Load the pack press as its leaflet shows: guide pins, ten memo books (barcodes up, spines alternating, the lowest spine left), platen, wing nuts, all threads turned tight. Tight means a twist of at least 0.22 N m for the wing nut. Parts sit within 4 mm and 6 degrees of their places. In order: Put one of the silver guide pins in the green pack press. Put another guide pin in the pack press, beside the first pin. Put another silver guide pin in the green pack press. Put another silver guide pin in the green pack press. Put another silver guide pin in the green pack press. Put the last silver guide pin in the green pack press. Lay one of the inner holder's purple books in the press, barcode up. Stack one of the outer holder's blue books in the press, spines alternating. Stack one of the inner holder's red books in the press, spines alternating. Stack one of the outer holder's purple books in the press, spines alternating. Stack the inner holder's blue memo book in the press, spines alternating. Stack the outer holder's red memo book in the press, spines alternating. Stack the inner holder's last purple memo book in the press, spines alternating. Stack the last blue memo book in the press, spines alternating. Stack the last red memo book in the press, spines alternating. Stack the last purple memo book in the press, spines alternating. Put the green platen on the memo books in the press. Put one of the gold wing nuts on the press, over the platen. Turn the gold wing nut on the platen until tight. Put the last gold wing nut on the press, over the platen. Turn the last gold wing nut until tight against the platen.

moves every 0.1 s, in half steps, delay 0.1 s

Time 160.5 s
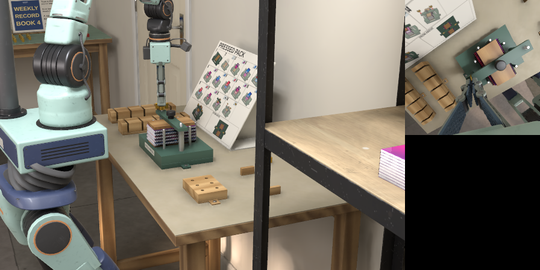C518 R467623722500600500510501400003e430495666

R500500496
hold
R500498500
R500488500
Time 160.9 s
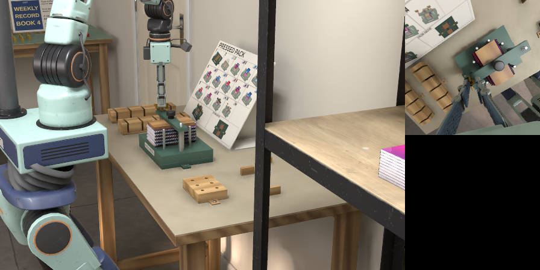C518 R467623721499600499510500400018e430496666

R500480500
R500486500
hold
R500500500
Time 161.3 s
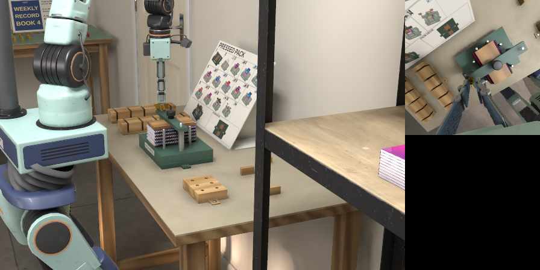C518 R467620721499600499510500400018e430495665

hold
R499500497500500500482
R502500480
R502504464
R503512471
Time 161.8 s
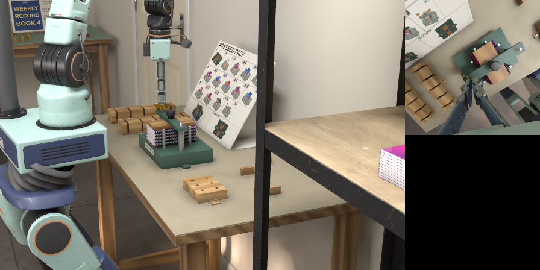C518 R468620718499600499510499400000e430494664

R498518492
R478514510499498502500
R459506523500494500500
R467500537500490500500
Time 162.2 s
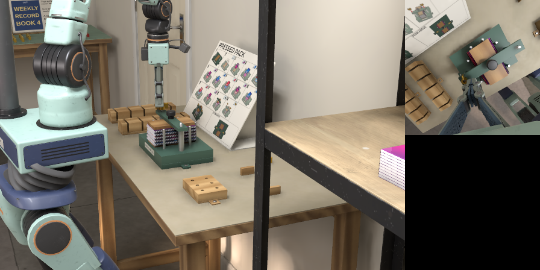C518 R465623717499600500511500401000e429494663

R490500550500490500500
R516500553500490500500
R537502540500490500500
R550500510502492501500
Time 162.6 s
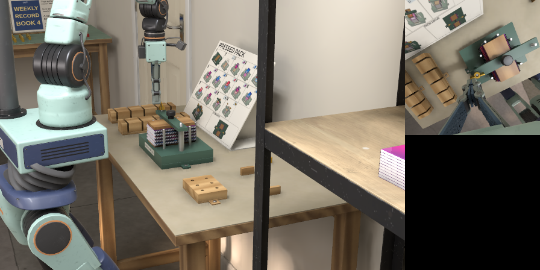C518 R465623727499600499519499402000e431497670

R555500485503492499500
R536500461501490498500
R512500447500490500500
R488500445498492499500
